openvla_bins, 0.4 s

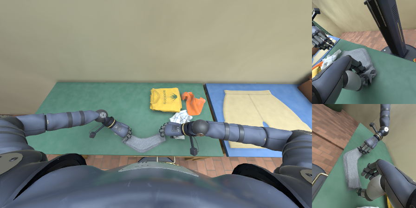R 68 191 619, -13 50 86, -97 -23 -2, 35, tips 15 22 125, 21 71 125, 4 71 125, -13 73 122, -28 74 109. L -207 221 699, 7 56 83, -89 -34 30, 0, tips 17 -45 121, 21 -60 125, 4 -57 123, -12 -56 122, -28 -57 110. Base. Head 3 58. Camera 1529, 0 -53 -85

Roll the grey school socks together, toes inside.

128 128 128 128 128 128 93 128 128 128 128 128 128 128 128 128 128 128 128 128 128 128 133 124 116 143 104 143 0 128 128 128 128 129 127 128 129 127 128 128 128 128 129 128 128 128 128 128 128
